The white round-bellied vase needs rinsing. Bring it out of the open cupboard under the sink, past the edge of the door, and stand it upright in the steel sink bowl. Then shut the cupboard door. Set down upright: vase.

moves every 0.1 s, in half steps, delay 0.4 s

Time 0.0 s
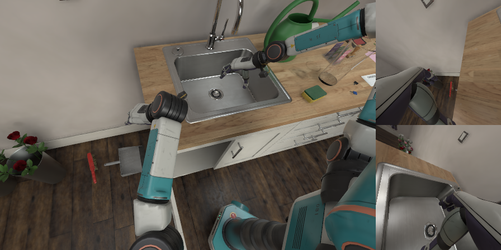C559 R563643394500600500413500549093t515490622i521603619m504605623r487605619l472601598e633540348 L475639332500600500587500452093t515510622i521397619m504395623r487394619l472399598e493610239

hold
R488490496501498506500 L499498494501500498500
R470476493503496512500 L495494484502500494500
R452462487506496522500 L493492472502498491500
R437452481509494529500 L492490467503498490500
R432448477508492533500 L490488463504500488500
R432446477507490535500 L490486460504500488500
R436448475507490535500 L488486456504498488500
R440452473505492534500 L488486456505498486500
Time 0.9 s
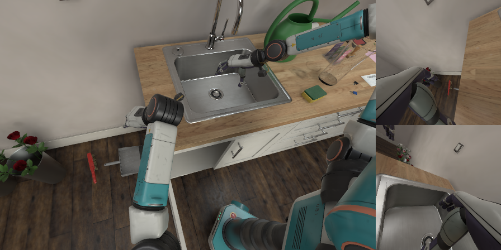C559 R551634391482598505412482544093t515490622i521603619m504605623r487605619l472601598e637542349 L473637327507600502588495452093t515510622i521397619m504395623r487394619l472399598e491611234

R444454469505492534500 L489488455505498486500
R448456467505490534500 L489486455505500486500
R454460464505490534500e521560533 L489486455504500488500
R460466463504492535500e515566533 L490486456504498488500
R466472458504492535500 L489488455504498488500
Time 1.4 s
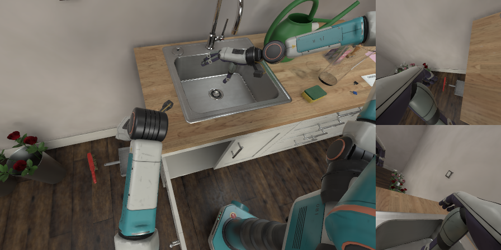C559 R532620384451587507419452535093t515490622i521603619m504605623r487605619l472602598e645552355 L470634315519598507587486453093t515510622i521397619m504395623r487394619l472399598e488612223

R473476455502492534500 L489488455505498489500e495498456
R483482453501494536500 L490486456505498489500
R491490448501494536500 L489484455505500489500
R501498444501496536500 L490488453507500490500
R514504441498498536500 L493486452507498490500
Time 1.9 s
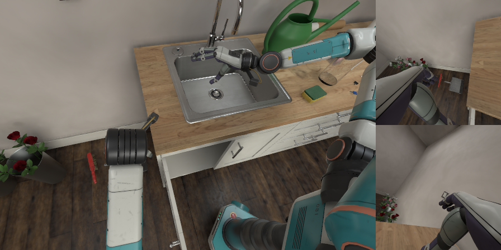C559 R522612374428569506434430527093t515490622i521603619m504605623r487605619l472602598e650571364 L468631304529595511586480453093t515510622i521397619m504395623r487394619l472398598e486613211

R520516438497500535500 L491488454506498492500
R526526437497502535500e513620492 L490488456506498492500
R533534435497506535500e511632481 L489488455506498492500
R543544435498510533500e516638465 L490486453506498492500
R550548435496512532500 L491486454506498492500
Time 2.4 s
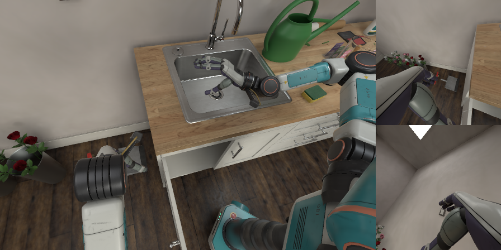C559 R524611357408538504464411527093t515490622i521603619m504605623r487605619l472602598e655602368 L465627290537591518584475453093t515510622i521397619m504395623r487394619l472398598e487615199

R556554437495514531500 L493488455508496493500
R559560437496516529500 L494488454506496495500
R559564439496518529500 L494488454506498495500
R559566444497520528500e518580419 L492486454506498495500
R557568445498520526500e510562428 L492488454506496495500
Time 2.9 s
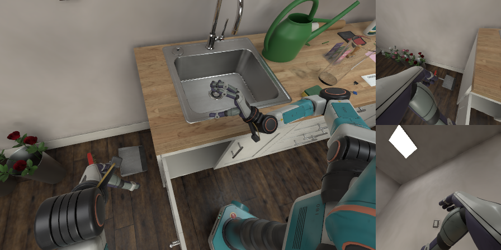C559 R535622342402511513494405532093t515490622i521603619m504605623r487605619l472602598e660638357 L463624279543587524584472453093t515510622i521397619m504395623r487394619l472398598e488615187

R556568447499522524500e510558425 L494490458508496496500
R555568449498522523500 L496490462507496498500
R552564453497520520500 L495490466505496496500
R543556462500518517500 L496492472504498498500
R532544474501514513500 L498494479503498500500
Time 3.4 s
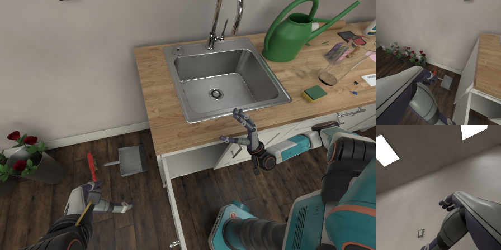C559 R552638327407486534526409532093t515490622i521603619m504605623r487605619l472602598e665661333 L461620267546583532584471454093t515510622i521397619m504395623r487394619l472398598e491616176

R519530484500510507500 L499496484503498500500
R509516494499506504500 L500496490
L499498494
R500502500
hold
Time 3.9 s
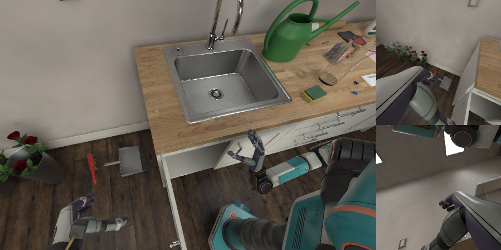C559 R563651318417472549544415527093t515490622i521603619m504605623r487605619l472602598e665669318 L460619260546581536585472455093t515510622i521397619m504395623r487394619l472398598e494616170

hold
R500502500 L502502501
R500508500e497504508 L502508501e500508500
R500514500e495512514 L500518500e499520502
R500522500e495522514 L497524500e495532504
R500530500e496528512 L499530502501500498500e494540505
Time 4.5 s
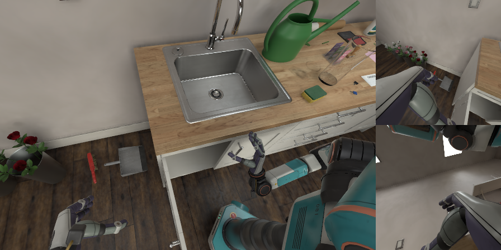C559 R563652318417472549545415527093t515490622i521603619m504605623r487605619l472602598e665670317 L460619259546581536585472455093t515510622i521397619m504395623r487394619l472398598e494616169

R500538500e495532511 L500536500e495544504
R500544500e495534511 L501544498e497548500
R500548500e494536508 L500548500e496548499
R500544500498500499500e497536508 L500546500e494546501
R500538500e497536508 L500540500e493544502
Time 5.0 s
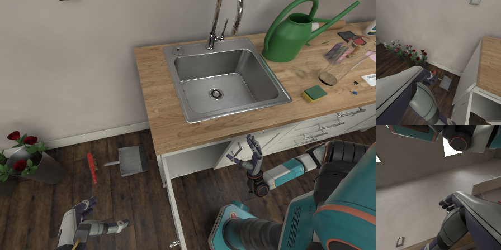C559 R563661318417472549545415527093t515490622i521603619m504605623r487605619l472602598e663676320 L460628260547580537585471455093t515510622i521397619m504395623r487394619l472398598e493625170

R500540500e497536508 L500540500498500499500e493546502
R500538500e497536508 L500536500e493544502
R500538500e497536508 L502538501e494544501
R500540500e497536508 L501540498e494544498
R501538498e497536508 L501538498e493544500
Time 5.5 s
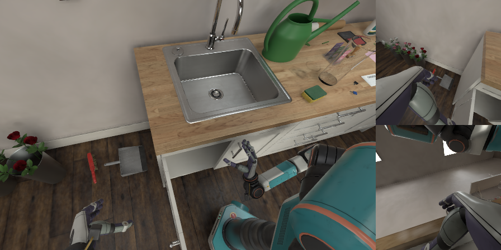C559 R563673318417473549544415528093t515490622i521603619m504605623r487605619l472602598e662686322 L459640260547581536584470455093t515510622i521397619m504395623r487394619l472398598e492638170

R500538500e498536506 L500540500e493546500
R502538501e496534509 L500540503e493546502
R502538501e496534509 L502538501e493544502
R500538500e498534506 L500536500e492542501
R500540500501500498500e496536505 L500540500e493544500
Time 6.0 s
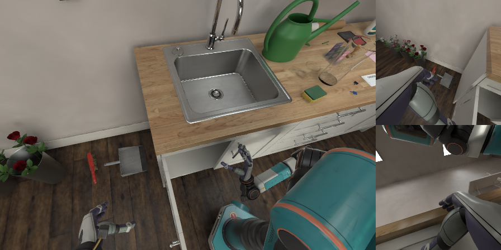C559 R563683318417473549544415528093t515490622i521603619m504605623r487605619l472602598e660696324 L459651259547581536585471455093t515510622i521397619m504395623r487394619l472398598e490651170

R500540500e496536505 L500540500e493544500
R500538500e496536505 L500538500e493544500
R500540500e494536505 L501540498e494544498
R500540500e494536505 L501540498e494542498
R501538498e495536506 L500538500e493542500
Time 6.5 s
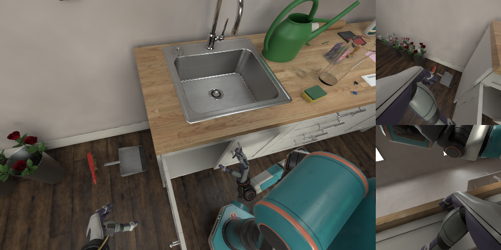C559 R563695318417473549544414527093t515490622i521603619m504605623r487605619l472602598e659706326 L459663260547581536584470455093t515510622i521397619m504395623r487394619l472398598e488663170

R501538498e495536506 L500538500e493544500
R500540500e494536505 L500540500e493544500
R500538500e494536505 L501536498e493542500
R500538500e495536506 L501536498e491542498
R500540500e495538506 L500540500e491544498
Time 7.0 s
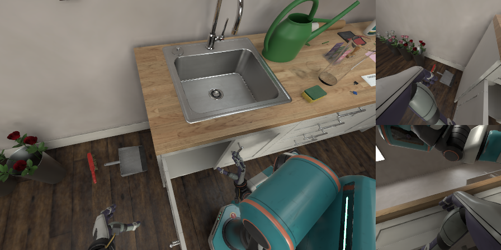C559 R563706318417473549544414527093t515490622i521603619m504605623r487605619l472602598e658716328 L459674260547581536584470455093t515510622i521397619m504395623r487394619l472398598e486675170

R500540500e492538507 L500542500e491546498
R501540498e492536507 L501540498e491544498
R501540498e492536507 L503540500e492544497
R502540501e492536507 L503538500e491542498
R500540500e491536509 L500538500e491544499
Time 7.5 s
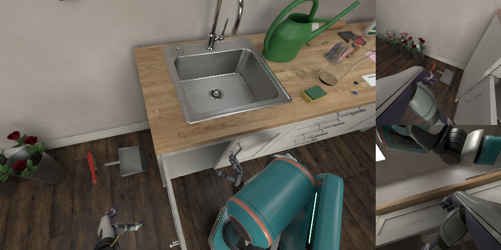C559 R563716318417473549544414527093t515490622i521603619m504605623r487605619l472602598e656726329 L459684260547581536584470455093t515510622i521397619m504395623r487394619l472398598e484687169

R498536499e490536510 L501536498e491542499
R500532500e493534510 L501530498e491538499
R500526500500500503500e493530510 L501522498e489534502
R500516500e494522508 L501514498502500501500e493524500
R503508500e495510506 L503506500e498512499
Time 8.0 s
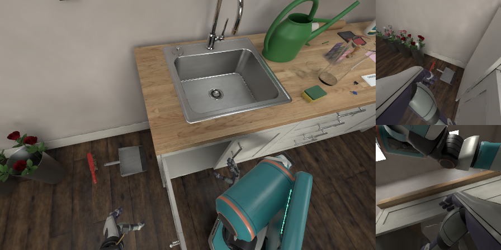C559 R563728318417473549544414527093t515490622i521603619m504605623r487605619l472602598e655736331 L460696260547581536585470455093t515510622i521397619m504395623r487394619l472398598e482699169

hold
hold
hold
R500500500
hold
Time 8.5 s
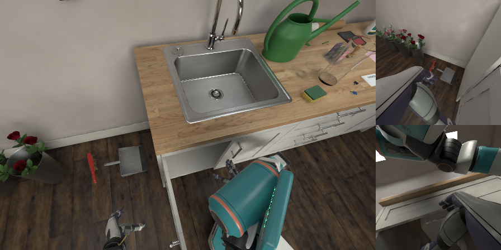C559 R563731318417472549545415527093t515490622i521603619m504605623r487605619l472602598e653741334 L460698259546581537585472455093t515510622i521397619m504395623r487394619l472398598e480704169

R495506506502504501500
R483522520503512502500
R470536535504520505500
R462548549502528507500
R455556558502532507500
R451558566504534505500
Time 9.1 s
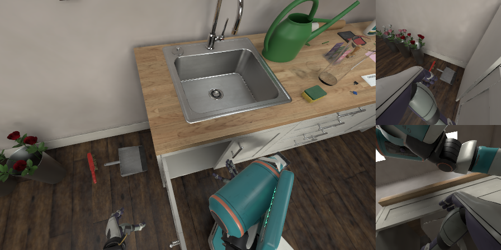C559 R561734320420471552547415524093t515490622i521603619m504605623r487605619l472602598e651743332 L460698259547580537585471455093t515510622i521397619m504395623r487394619l472398598e480704169

R451558570502536504500e439552455
R453558574499536502500e438550449
R454556576496536499500e430544456
R455554578493536500500e422538457
R458550581490534500500e418532470
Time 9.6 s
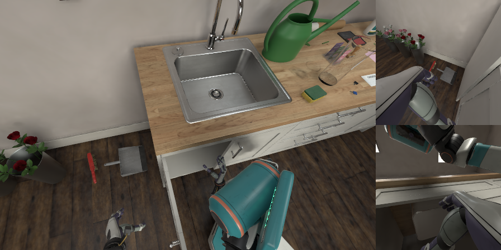C559 R551747335438464570556418508093t515490622i521603619m504605623r487605619l472602598e636757324 L460699259547580537585471455093t515510622i521397619m504395623r487394619l472398598e480704169

R458548584487532498500e415524497
R459544586484532498500e416516513
R464540590480530500500e416510513
R468536591477528501500
R471532590474526501500
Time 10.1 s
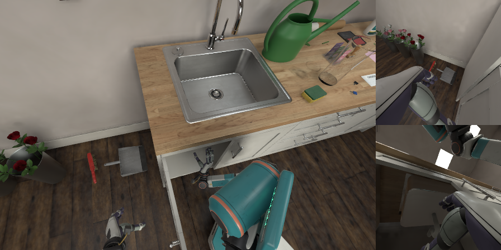C559 R538763360468469589556418492093t515490622i521603619m504605623r487605619l472602598e614767317 L460699260547580537585471455093t515510622i521397619m504395623r487394619l472398598e480705169

R474530590472524504500
R477528589471522506500
R478526591471520509500
R481522590470520510500
R484520585469518512500
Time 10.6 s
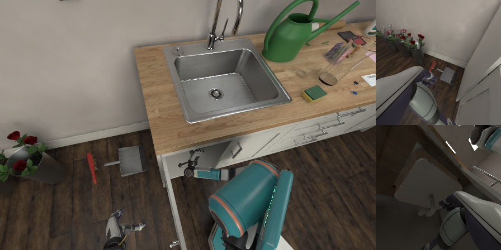C559 R531773383491486599555417493093t515490622i521603619m504605623r487605619l472602598e591768321 L460699259547580537585471455093t515510622i521397619m504395623r487394619l472398598e480705169

R485518581471516513500
R488518578469514515500
R488514573470510518500
R492512566471508519500
R496510559471508519500
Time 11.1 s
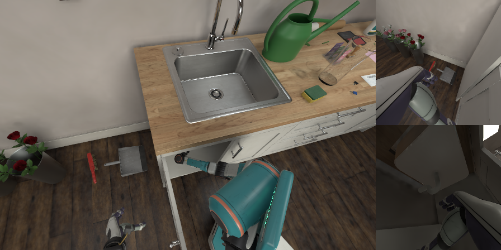C559 R527781408510513599563422504093t515490622i521603619m504605623r487605619l472602598e571762328 L460699260547580537585471455093t515510622i521397619m504395623r487394619l472398598e480704169

R503508554472508522500
R505504548472506524500
R508502543474504525500
R509502539477502525500
R508502533477502528500
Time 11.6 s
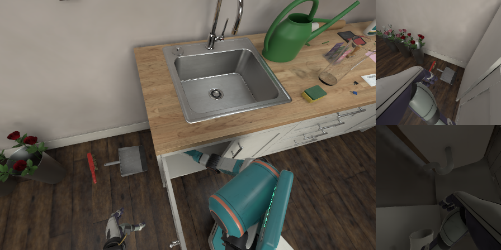C559 R525786426515541590576437516093t515490622i521603619m504605623r487605619l472602598e560755336 L460699259547580537585471455093t515510622i521397619m504395623r487394619l472398598e480704169

R509502529477502528500
R512502524479500529500
R515500521483500530500
R514498518486500529500
R514498515487498528500e522508504
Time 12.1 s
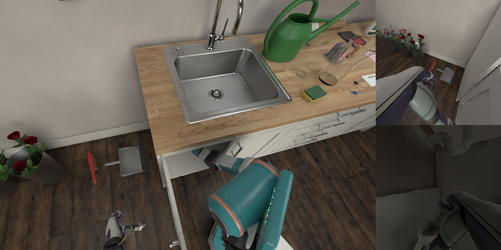C559 R526788438503566575591466526093t515490622i521603619m504605623r487605619l472602598e561753340 L460699259547580537585471455093t515510622i521397619m504395623r487394619l472398598e480705169

R513498509491498523500e527506507
R508500506494500515500e523504509
R506500502496500509500e515504506
hold
R502498501
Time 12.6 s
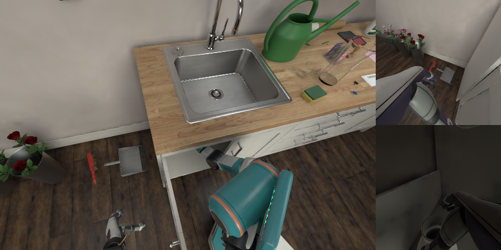C559 R529788442483573566595495530093t515490622i521603619m504605623r487605619l472602598e566755340 L460699259547580537585471455093t515510622i521397619m504395623r487394619l472398598e480704169

hold
hold
hold
R497506500502506501500
R496516502502514501500
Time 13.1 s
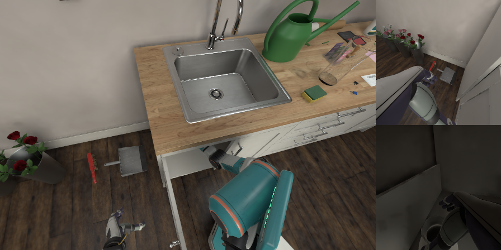C559 R530789442480574565595500530093t515490622i521603619m504605623r487605619l472602598e568756341 L460699260547580537585471455093t515510622i521397619m504395623r487394619l472398598e480705169

R495522504500520500500
R496526505500522500500
R498532506500518500500
R500536507500514500500
R500532507
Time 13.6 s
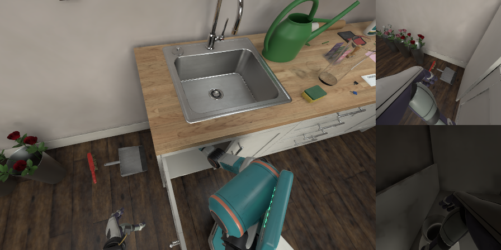C559 R529792443486573567598500521093t515490622i521603619m504605623r487605619l472602598e563752343 L460699260547580537585471455093t515510622i521397619m504395623r487394619l472398598e480705169

R498526506
R500514503
R503502500
R500498500
R497498500
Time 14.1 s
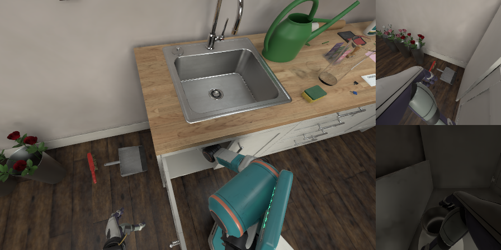C559 R529801445493573568599500510093t515490622i521603619m504605623r487605619l472602598e556744349 L460699260547580537585471455093t515510622i521397619m504395623r487394619l472398598e480705169

R497498500
R498498499
hold
hold
R503498500
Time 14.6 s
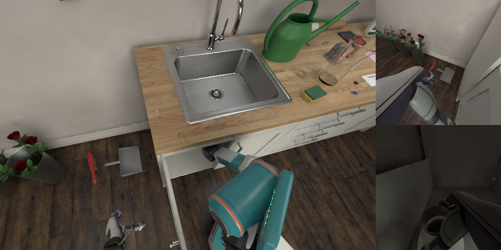C559 R529801445493573568599500511093t515490622i521603619m504605623r487605619l472602598e556744350 L460699259547580537585471455093t515510622i521397619m504395623r487394619l472398598e480704169

R506498499
hold
hold
hold
Rt500503500i500497501m500497500r500497500l500498501
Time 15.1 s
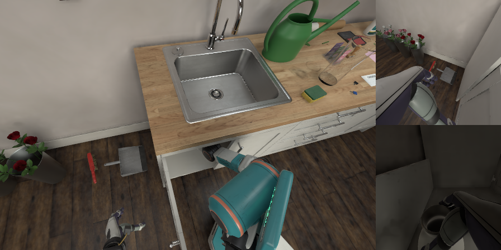C559 R529801445493573568599500511093t515490622i521603619m504605623r487605619l472602598e557744349 L460699259547580537585471455093t515510622i521397619m504395623r487394619l472398598e480704169

Rt500505500i500496501m500495500r500495500l500497502
Ri500496501m500495500r500495500
Rt500505500m500495500r500496500
R502500501t500505500m500495500r500496500l500497501
R503498502t500505500m500495500r500496500l500497502
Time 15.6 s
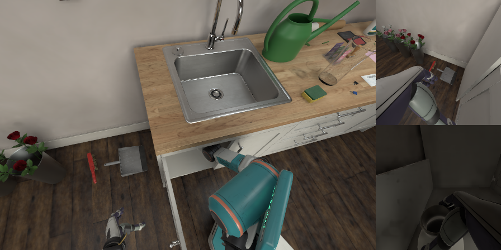C559 R529801444493573568599500511093t515493622i521601620m504603623r488603620l472600599e557745349 L460699259547580537585471455093t515510622i521397619m504395623r487394619l472398598e480705169

Rt500505500i500499501m500495500r500496500l500498501
Rt500505500i500496501m500495500r500496500l500501500
Rt500504500i500501500m500495500r500496500l500498501
Rt500503500i500499500m500495500r500496500l501497502
Rt500501500m500495500r500496500
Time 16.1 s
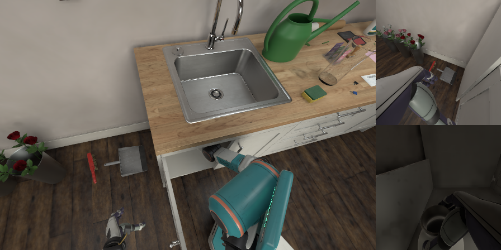C559 R529801445493573568599500511082t515500622i521599620m504595623r488596620l472596601e557744349 L460699260547580537585471455093t515510622i521397619m504395623r487394619l472398598e480705169

Rt500498500m500495500r500496500l500496502
Rm500495500r500496500l500496502
Ri500497501m500495500r500496500l500496502
Ri500494502m500495500r500496500l500496501
Ri500491502m500495500r500496500l500496501
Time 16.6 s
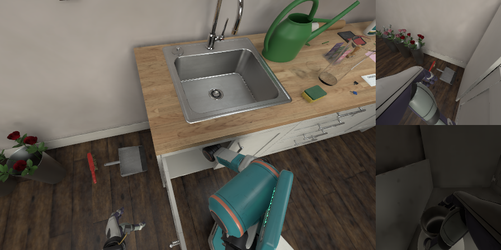C559 R529801445493573568599500510075t515502622i521597621m504586623r488589620l472592603e557744349 L460699260547580537585471455093t515510622i521397619m504395623r487394619l472398598e480705169

Ri500489501m499500500r500496500
Rt500502500i500501500m500499500r500498500l500499500
Rt501519499i500497500m500495499l500498501
Rt502536495i499488501m500490498 L502498497
Rt502545490i499477500m500487497r500494499
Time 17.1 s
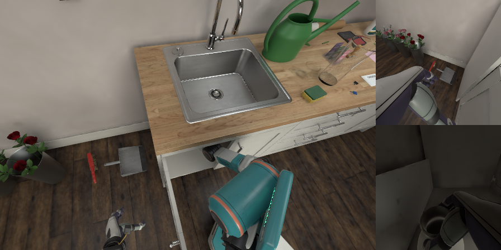C559 R530801445493573568599500510070t515501622i521588623m504582623r488584620l472586605e557744349 L460699260547580537585471455093t515510622i521397619m504395623r487394619l472398598e480705169

R498498499t502542490m500485497r500493499
R497482498500502500500t502545487i500473499m501481496r500492499l500497501
R490452493500504500500t502546487i500476499r500492500l500495501
R479432477502508501500
R461436449502514501500
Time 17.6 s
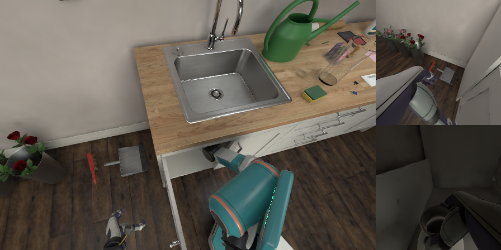C559 R529801445493573568599500510064t516505623i520587623m504582623r488583619l472584606e557744349 L460699260547580537585471455093t515510622i521397619m504395623r487394619l472398598e480704169

R460454423
R473470406500496500500
R492482400500480500500
R504488404500470500500
R514486413501466498500e580560425 L501498498
